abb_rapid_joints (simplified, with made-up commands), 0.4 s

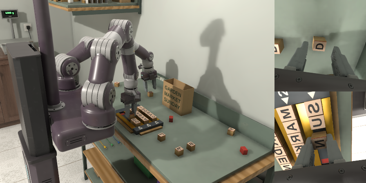R joints -41 29 31 97 0 24 -49, 340 53 877, -1 -1 -100, -100 0 1, 29. L joints 11 63 16 44 4 50 -110, 631 293 875, 13 -3 -99, 98 -12 13, 52. Torso joints 725. Base. Camera -261 -966 1526, 49 78 -40, 85 -53 2
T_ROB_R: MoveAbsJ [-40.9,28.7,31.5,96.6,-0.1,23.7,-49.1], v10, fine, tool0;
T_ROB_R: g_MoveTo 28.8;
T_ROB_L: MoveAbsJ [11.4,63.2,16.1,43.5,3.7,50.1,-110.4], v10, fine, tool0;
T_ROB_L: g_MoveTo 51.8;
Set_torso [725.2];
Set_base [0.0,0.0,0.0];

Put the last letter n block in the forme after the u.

T_ROB_R: MoveAbsJ [-40.7,28.9,32.0,96.9,-1.3,23.1,-48.3], v20, fine, tool0;
T_ROB_R: g_MoveTo 0.4;
T_ROB_L: MoveAbsJ [11.5,63.1,16.5,43.7,3.9,49.1,-110.6], v10, fine, tool0;
T_ROB_L: g_MoveTo 45.8;
